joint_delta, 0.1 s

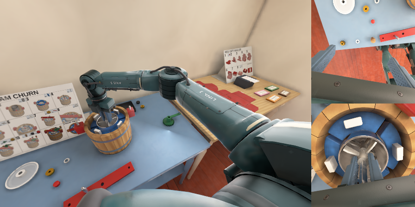R joints 90 2 -96 56 -87 85 -81, 550 13 162, -1 0 -100, -70 -71 0, 21. L joints -20 124 29 111 122 -84 15, 387 328 331, 0 1 -100, -33 -94 -1, 110. Torso joints 362. Base. Head -26 39. Camera 107 -37 562, 70 -34 -63, -44 -90 0

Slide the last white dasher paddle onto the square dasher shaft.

R495499497499497494499489 B500500500
